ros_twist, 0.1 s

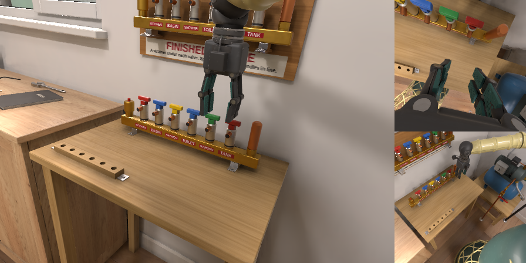R 703 -62 962, 4 1 -100, 29 -96 0, 51. Camera 283 -379 1131, 68 61 -40, 70 -71 9

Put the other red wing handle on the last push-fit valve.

twist: {linear: {x: -0.034, y: -0.012, z: -0.040}, angular: {x: -0.01, y: 0.06, z: 0.00}}
gripper: {position: 0.067}
